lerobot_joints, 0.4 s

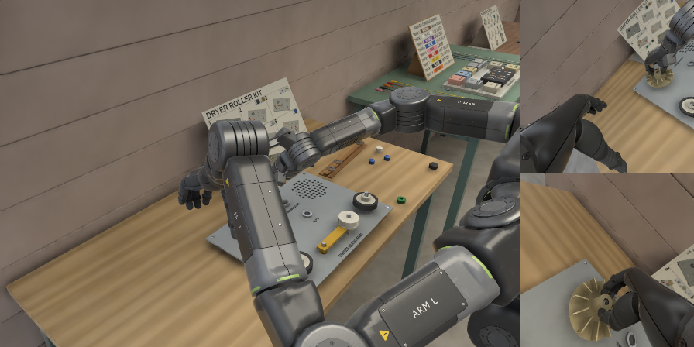R joints 85 1 -99 66 56 -58 62, 574 104 97, 0 0 -100, 96 29 0, 21, tips 14 28 124, 24 65 125, 6 64 125, -10 43 56, -22 42 51. L joints 58 73 -28 109 81 -86 14, 439 380 304, 0 0 -100, -97 25 0, 96, tips 15 12 123, 21 -106 124, 4 -106 125, -13 -107 122, -28 -104 102. Torso joints 360. Base. Camera -23 797 774, 56 -65 -52, -76 -65 -1
{"right_j1.pos": 85.1, "right_j2.pos": 0.6, "right_j3.pos": -99.1, "right_j4.pos": 66.2, "right_j5.pos": 56.1, "right_j6.pos": -57.9, "right_j7.pos": 61.6, "right_grip.pos": 22, "right_thumb_x.pos": 13.8, "right_thumb_y.pos": 28.3, "right_thumb_z.pos": 123.9, "right_index_x.pos": 23.9, "right_index_y.pos": 65.0, "right_index_z.pos": 125.1, "right_middle_x.pos": 6.0, "right_middle_y.pos": 64.1, "right_middle_z.pos": 124.9, "right_ring_x.pos": -10.5, "right_ring_y.pos": 42.9, "right_ring_z.pos": 55.9, "right_little_x.pos": -22.1, "right_little_y.pos": 42.1, "right_little_z.pos": 51.1, "left_j1.pos": 58.0, "left_j2.pos": 73.0, "left_j3.pos": -28.0, "left_j4.pos": 108.8, "left_j5.pos": 81.1, "left_j6.pos": -86.2, "left_j7.pos": 14.3, "left_grip.pos": 100, "left_thumb_x.pos": 15.1, "left_thumb_y.pos": 12.0, "left_thumb_z.pos": 123.1, "left_index_x.pos": 21.1, "left_index_y.pos": -105.7, "left_index_z.pos": 124.2, "left_middle_x.pos": 4.0, "left_middle_y.pos": -106.2, "left_middle_z.pos": 125.3, "left_ring_x.pos": -12.5, "left_ring_y.pos": -106.9, "left_ring_z.pos": 121.5, "left_little_x.pos": -28.1, "left_little_y.pos": -104.4, "left_little_z.pos": 102.2, "t1.pos": 360.4, "forward.pos": 0.0, "left.pos": 0.0, "turn_left.pos": 0.0}

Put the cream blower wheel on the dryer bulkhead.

{"right_j1.pos": 84.4, "right_j2.pos": 0.1, "right_j3.pos": -101.1, "right_j4.pos": 65.2, "right_j5.pos": 55.8, "right_j6.pos": -55.9, "right_j7.pos": 62.6, "right_grip.pos": 7, "right_thumb_x.pos": 15.7, "right_thumb_y.pos": 41.9, "right_thumb_z.pos": 120.4, "right_index_x.pos": 22.6, "right_index_y.pos": 56.7, "right_index_z.pos": 122.6, "right_middle_x.pos": 5.9, "right_middle_y.pos": 58.4, "right_middle_z.pos": 123.3, "right_ring_x.pos": -10.7, "right_ring_y.pos": 43.1, "right_ring_z.pos": 55.5, "right_little_x.pos": -21.5, "right_little_y.pos": 41.7, "right_little_z.pos": 51.2, "left_j1.pos": 58.2, "left_j2.pos": 72.9, "left_j3.pos": -28.0, "left_j4.pos": 108.8, "left_j5.pos": 81.1, "left_j6.pos": -86.4, "left_j7.pos": 14.3, "left_grip.pos": 100, "left_thumb_x.pos": 15.1, "left_thumb_y.pos": 12.0, "left_thumb_z.pos": 123.1, "left_index_x.pos": 21.1, "left_index_y.pos": -105.6, "left_index_z.pos": 124.2, "left_middle_x.pos": 4.0, "left_middle_y.pos": -106.2, "left_middle_z.pos": 125.3, "left_ring_x.pos": -12.5, "left_ring_y.pos": -106.9, "left_ring_z.pos": 121.5, "left_little_x.pos": -28.1, "left_little_y.pos": -104.4, "left_little_z.pos": 102.2, "t1.pos": 359.6, "forward.pos": 0.2, "left.pos": 0.0, "turn_left.pos": 0.0}
